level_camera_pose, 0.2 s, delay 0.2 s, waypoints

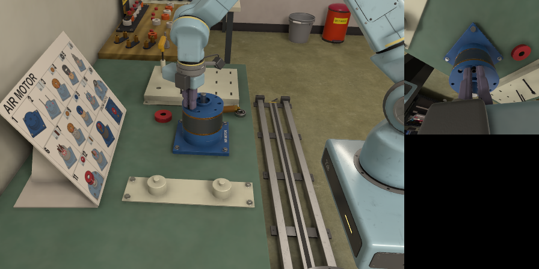R -19 461 783, 0 100 0, -81 1 59, 8. Base. Camera 574, 1 58 81, 100 -2 0
R495615446500600500419501559008 B500500500

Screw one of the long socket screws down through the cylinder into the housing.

R494615445500600500497500600000 B500499500
